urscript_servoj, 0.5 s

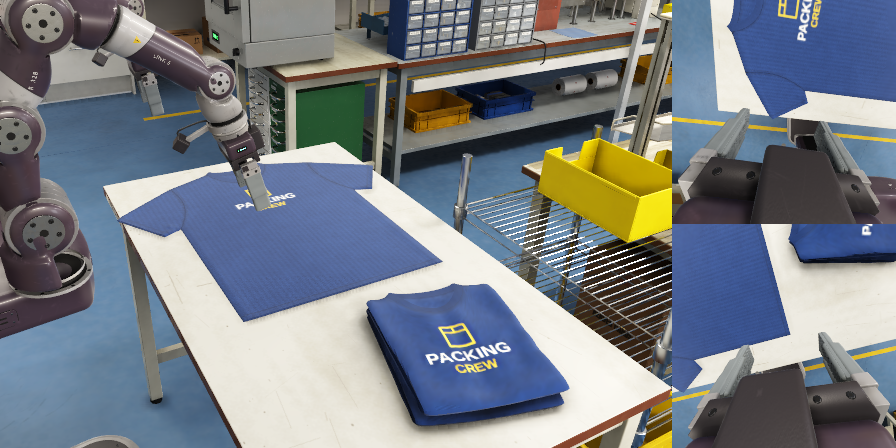R joints 6 -5 18 110 -4 41 9, 418 -238 1088, 27 -7 -96, -22 -98 1, 94. L joints 14 10 4 105 5 55 -27, 434 263 1104, 14 -4 -99, -19 -98 1, 94. Torso joints 696. Base. Camera -108 -1197 1637, 52 70 -49, 81 -59 2
servoj([0.1106, -0.0847, 0.3158, 1.9271, -0.0617, 0.7098, 0.1484]) # right
rq_move(0) # right
servoj([0.2368, 0.1737, 0.0623, 1.8248, 0.0868, 0.9548, -0.4711]) # left
rq_move(0) # left
set_torso([0.696])
set_base([0.000, 0.000, 0.0000])

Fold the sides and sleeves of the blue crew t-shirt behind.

servoj([0.1209, -0.0865, 0.3165, 1.9297, -0.0549, 0.7078, 0.1350]) # right
servoj([0.2289, 0.1674, 0.0617, 1.8297, 0.0834, 0.9549, -0.4622]) # left
set_base([0.055, 0.110, -0.1117])
